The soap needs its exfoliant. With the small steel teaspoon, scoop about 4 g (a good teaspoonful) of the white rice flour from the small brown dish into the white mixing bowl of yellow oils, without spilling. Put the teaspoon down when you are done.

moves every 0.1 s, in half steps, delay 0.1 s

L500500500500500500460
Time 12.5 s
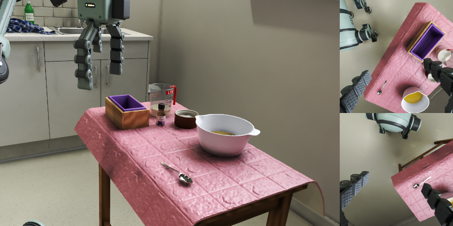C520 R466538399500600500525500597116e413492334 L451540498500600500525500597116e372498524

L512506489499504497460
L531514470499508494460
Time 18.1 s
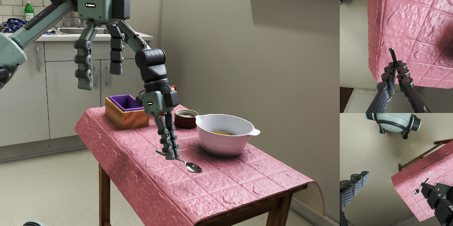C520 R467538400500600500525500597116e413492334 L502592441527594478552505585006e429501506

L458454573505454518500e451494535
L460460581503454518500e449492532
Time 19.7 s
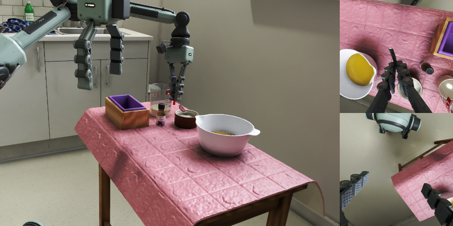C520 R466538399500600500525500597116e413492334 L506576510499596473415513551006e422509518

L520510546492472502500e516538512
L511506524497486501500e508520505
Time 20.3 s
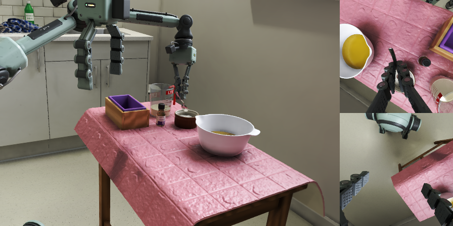C520 R466538399500600500525500597116e413492334 L510578519502595468407514535006e426517520

L507532497483500508500
L504540500e521538504
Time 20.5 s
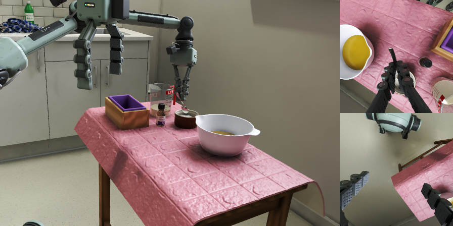C520 R466538399500600500525500597116e413492334 L511580519500593464407513535006e428519520

L502536501
L499530502507500497500
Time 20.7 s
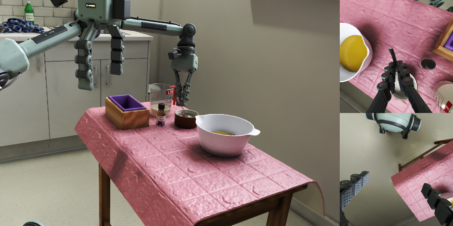C520 R467538400500600500525500597116e413492334 L511584519498592461407513534006e430523520

L502528501514500492500
L503524502521500490500
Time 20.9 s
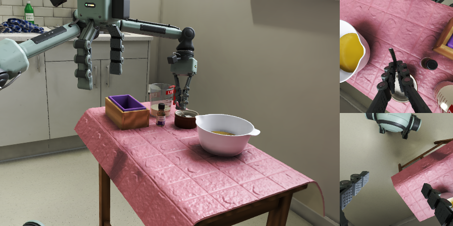C520 R466538399500600500525500597116e413492334 L511587519500593464407513535006e430524521

L501518506524500489500
L502514508521500490500
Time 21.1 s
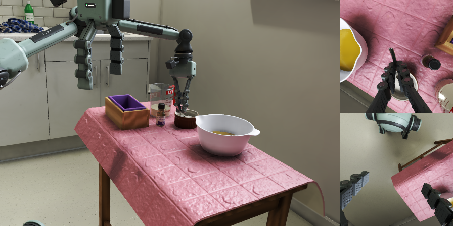C520 R466538399500600500525500597116e413492334 L512589519503595470408514536006e427523523

L504512512517500492500
L506510513514500492500
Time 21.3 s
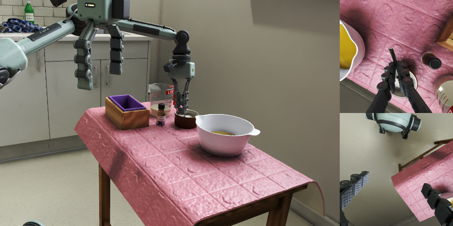C520 R466538399500600500525500597116e413492334 L512591520508598480408515537006e424521524

L505506508514500492500
L500502500523500491500
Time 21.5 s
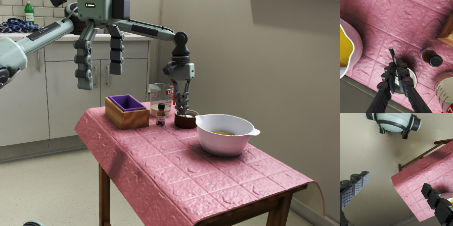C520 R466538399500600500525500597116e413492334 L512592521510598484409515538006e422521525

L497500493529500488500
L495498490530500486500
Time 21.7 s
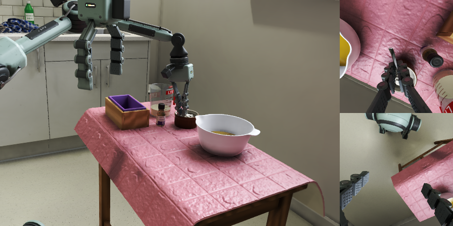C520 R466538400500600500525500597116e413492334 L513592521515599495409515539006e420519525

L495500490529500485500
L495500490526498481500e474462493
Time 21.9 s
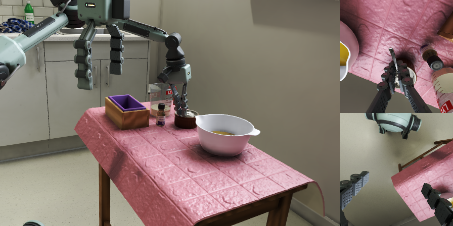C520 R466538399500600500525500597116e413492334 L512592520520598507410516541006e417516525

L495500490522496476500e472462492
L494498491521496475500
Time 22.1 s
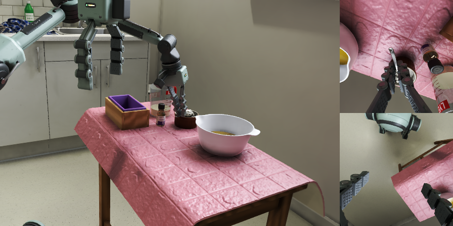C520 R466538399500600500525500597116e413492334 L511593519528595516411519542006e415512524

L494496491521498475500
L495488492519500477500
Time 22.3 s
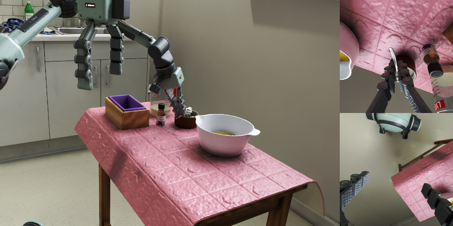C520 R466538399500600500525500597116e413492334 L511592518535591522412523542006e412507523

L494482494516500482500
L498488496509498489500
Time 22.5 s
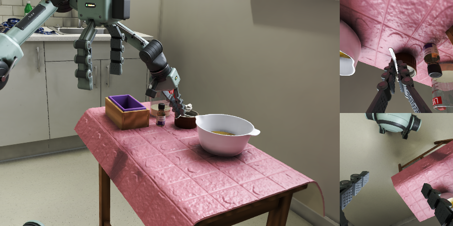C520 R466538399500600500525500597116e413492334 L510591517543585529415528544006e410503521

hold
hold
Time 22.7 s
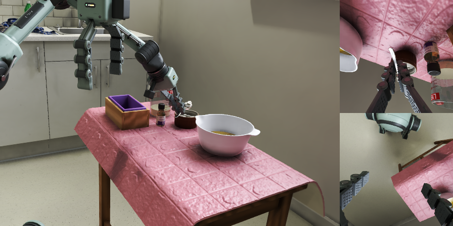C520 R466538399500600500525500597116e413492334 L510590517547582533416530545006e409501520

hold
hold
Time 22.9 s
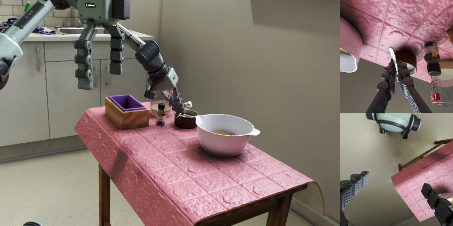C520 R466538400500600500525500597116e413492334 L510590517547582533416530545006e409501520

hold
L502484489500510500500
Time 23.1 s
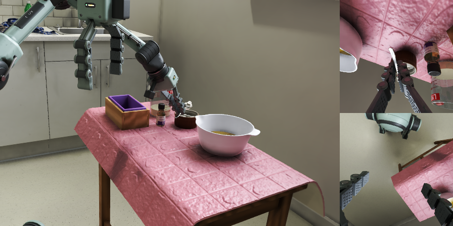C520 R466538399500600500525500597116e413492334 L510590517547582533416530545006e409501520

L505466477500518500500
L509454468500526500500
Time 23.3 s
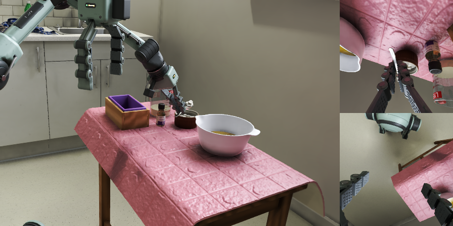C520 R467538400500600500525500597116e413492334 L510589516548582531417530547006e408501520

L512452463500532500500e479498508
L514464459500536500500
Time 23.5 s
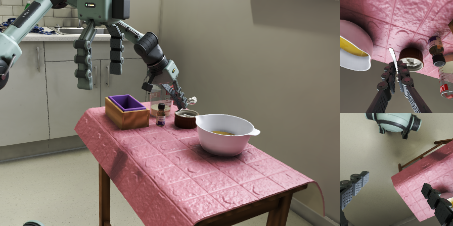C520 R466538399500600500525500597116e413492334 L511584512551582527422530555006e405501521

L514480459501536498500
L515494462500536500500
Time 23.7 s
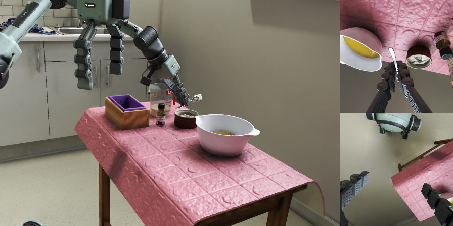C520 R466538399500600500525500597116e413492334 L513579508554582519431530565006e403501522

L515498462500536500500
L515500465500536500500
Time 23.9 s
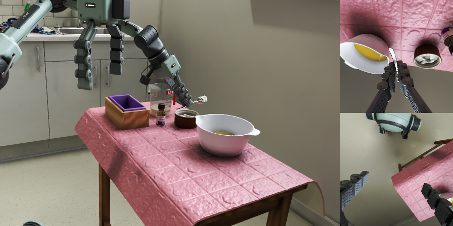C520 R466538399500600500525500597116e413492334 L515578502556582510443530576006e403504524

L517500466500536500500
L520502465500534500500
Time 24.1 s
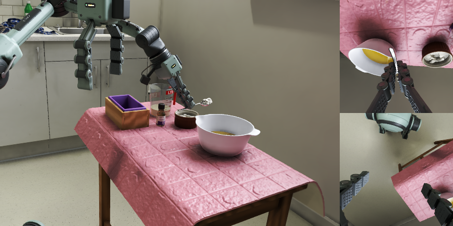C520 R466538399500600500525500597116e413492334 L516578499557582502454530584006e404508527

L520500465498534499500
L520502465498536499500
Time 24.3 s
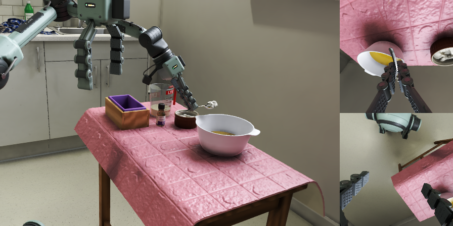C520 R466538399500600500525500597116e413492334 L518578495557582495465530589006e405512528

L523502467500536500500
L525502468501534498500
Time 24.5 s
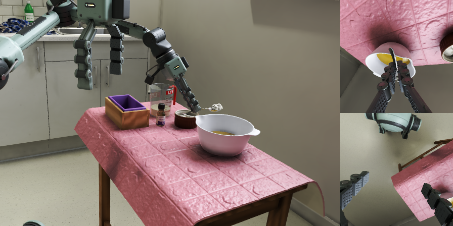C520 R466538400500600500525500597116e413492334 L521579491555582486478530593006e407516530

L525500471500532500500
L522498481507522507500
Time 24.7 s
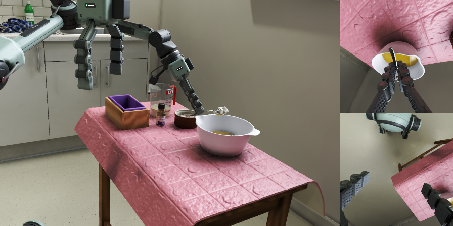C520 R466538399500600500525500597116e413492334 L523579487553582480490530595006e411519530

L518498490515510514500
L512496493520504520500
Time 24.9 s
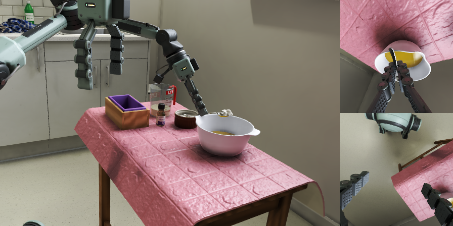C520 R466538400500600500525500597116e413492334 L526579486548585479495526596006e415518527

L508496495524504522500
L507496497527504522500
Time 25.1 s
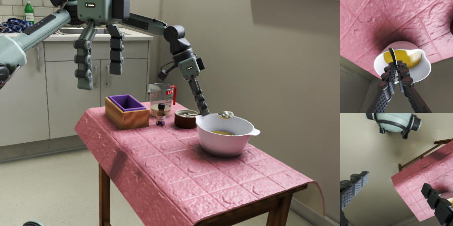C520 R466538399500600500525500597116e413492334 L527578485541590486495518598006e421513522

L507496497529504521500
L505498496530506519500
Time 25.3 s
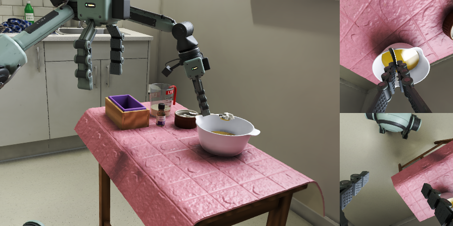C520 R466538399500600500525500597116e413492334 L528578485533594495496507600006e426508515

L505500496530508517500
L506502499530510517500e541496450
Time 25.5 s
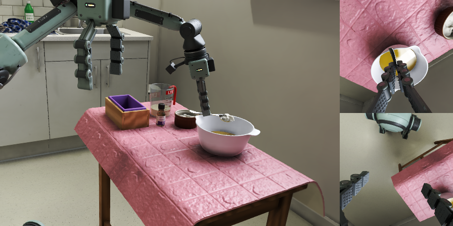C520 R466538399500600500525500597116e413492334 L528578484525597506498495600006e431505507

L506500499530510517500e541508457
L504502498531510515500e537510460
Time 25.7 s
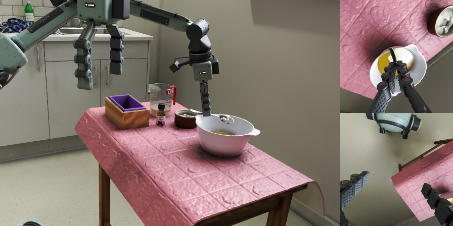C520 R466538399500600500525500597116e413492334 L529578484520597516503483599006e436504501

L505500496530512512500e535510460
L505500496530512512500e532512461
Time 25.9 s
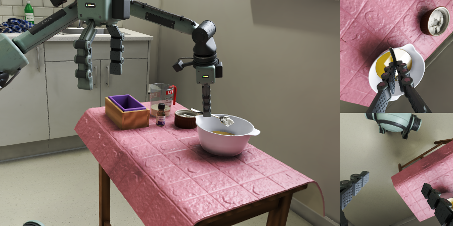C520 R466538399500600500525500597116e413492334 L529578484515595527508472596006e440505497

L504500498529512514500e531514463
L504500498530514512500e529514466
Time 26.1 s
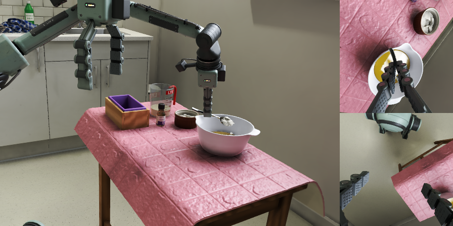C520 R466538399500600500525500597116e413492334 L530578483512592537514462591006e444506492

L502500497530516512500e525514468
L502500497530516512500e524516470
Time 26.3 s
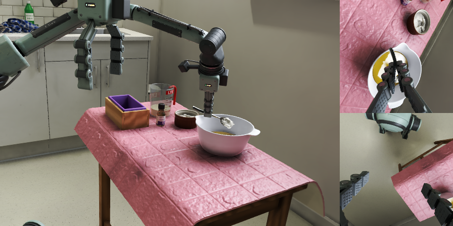C520 R466538399500600500525500597116e413492334 L530578483510588547521452585006e447508488

L503500499530516512500e523522479
L503500499529516511500e522528488
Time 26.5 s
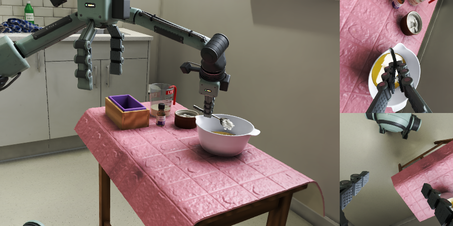C520 R466538399500600500525500597116e413492334 L531578482509582556529444578006e449510485

L502500497530516509500e521532492
L502500497530516509500e519532493
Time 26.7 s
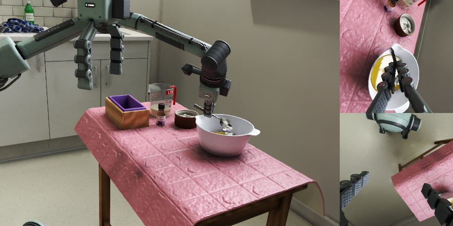C520 R466538400500600500525500597116e413492334 L531578482509576564536437569006e452513484

L501502498530518509500e515528495
L501502498526518507500e511522498
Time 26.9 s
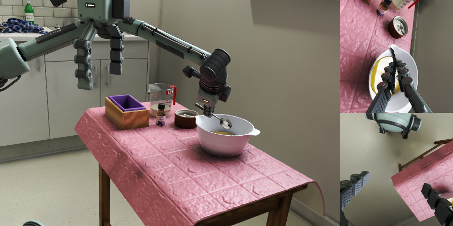C520 R466538399500600500525500597116e413492334 L531578482511569572542431559006e454516483

L501500498522514507500
Le505508496
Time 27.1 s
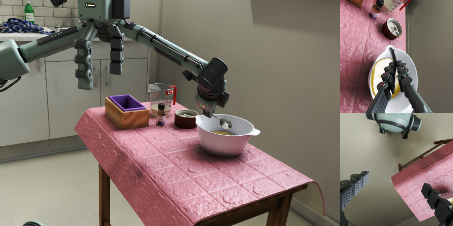C520 R466538399500600500525500597116e413492334 L531578482514563576547428551006e455519483

L500500500503502502500
hold
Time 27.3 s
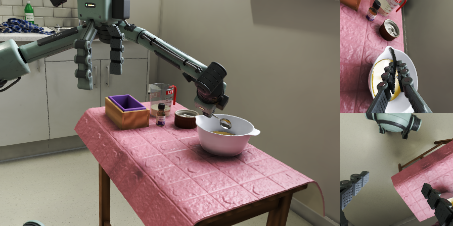C520 R466538399500600500525500597116e413492334 L531578482515559579550426546006e456520482

hold
hold
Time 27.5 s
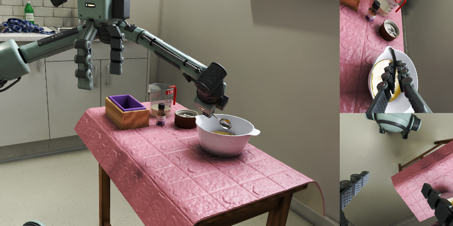C520 R466538399500600500525500597116e413492334 L531578482515559579550426546006e456520482

hold
hold
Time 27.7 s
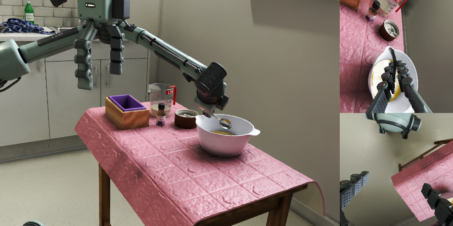C520 R466538399500600500525500597116e413492334 L531578482515559579550426546006e456520482

L493478493488498492500
L485456486475498487500
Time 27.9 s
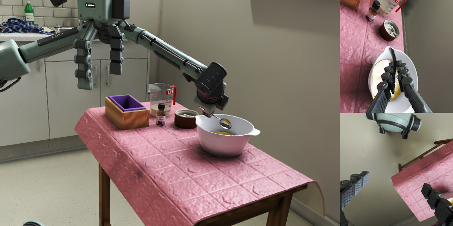C520 R466538399500600500525500597116e413492334 L531578482515560579550427547006e456520482

L475456477463502484500
L468472465459508483500
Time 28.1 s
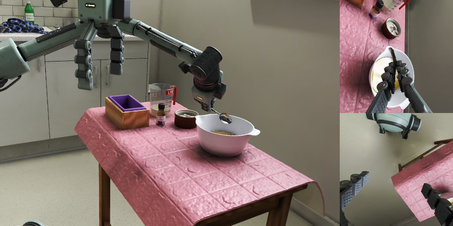C520 R466538399500600500525500597116e413492334 L529572480519568571545430555006e453517486

L463488453459516486500
L460498444463522488500
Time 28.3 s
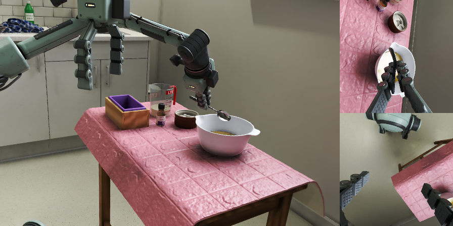C520 R466538399500600500525500597116e413492334 L525570475527577558543436564006e447514495

L458502435463528491500e459518569
L457506433462532492500e464530565
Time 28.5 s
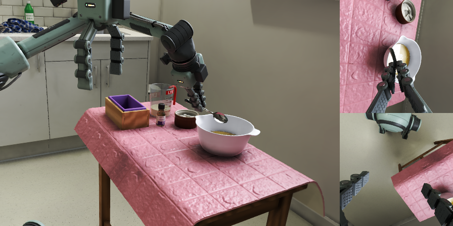C520 R466538399500600500525500597116e413492334 L520569469535582544547443568006e442515502

L462508433462532497500
L467514436460532500500
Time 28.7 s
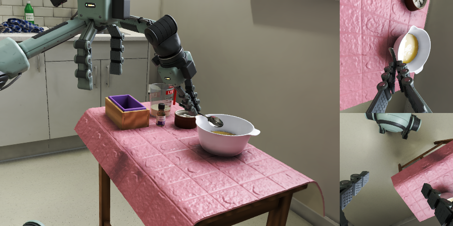C520 R466538399500600500525500597116e413492334 L516570461542586527554452569006e438518510

L471530441457532504500
L477550447458532506500e469540544
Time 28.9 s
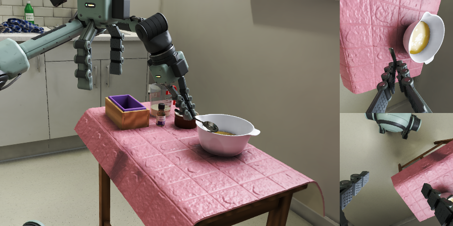C520 R466538399500600500525500597116e413492334 L512572454544589508562463569006e435521515

L481570452459530509500e474532533
L484582454462526511500e479522525
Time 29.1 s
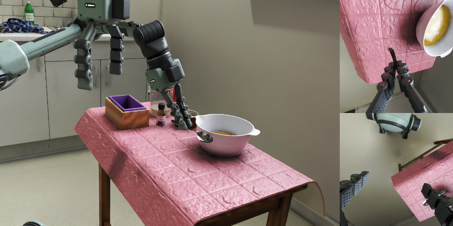C520 R466538400500600500525500597116e413492334 L510578448541590489571475566006e431525520

L489584462469522511500e493524515
L492582471475520510500e500520507
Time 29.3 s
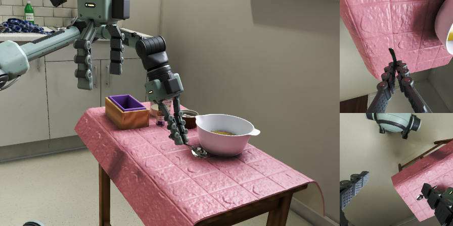C520 R466538399500600500525500597116e413492334 L508587443536590473578487561006e429528523

L494574480481516507500e507508497
L497564486487510506500e510500492
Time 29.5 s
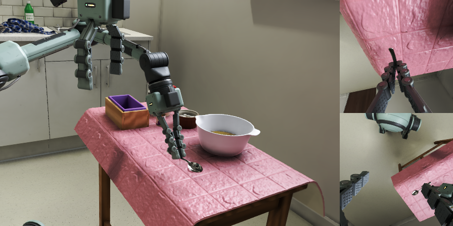C520 R466538400500600500525500597116e413492334 L507596440530588463582495557006e429530523

L496550491492506505500e510498492
L499534494496504502528e507494493
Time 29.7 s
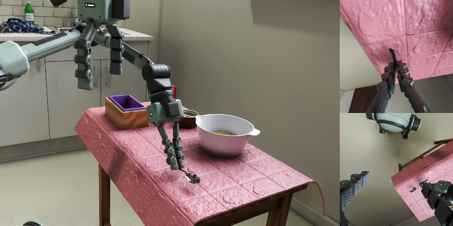C520 R466538399500600500525500597116e413492334 L507602439527587459584499554006e430530523

L501518498
hold
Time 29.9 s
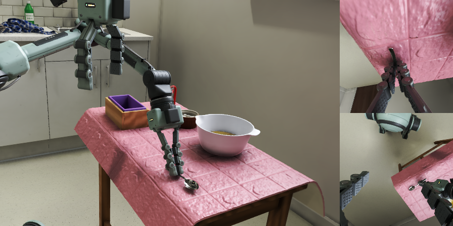C520 R466538399500600500525500597116e413492334 L506605438526587457585500553006e431530522

L499502502
hold
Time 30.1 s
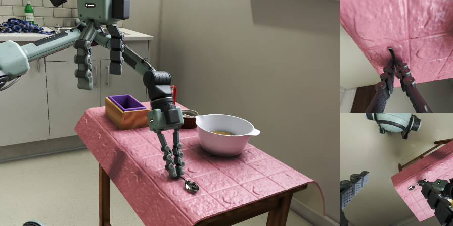C520 R466538399500600500525500597116e413492334 L507605438526587457585500553015e431529522

hold
hold
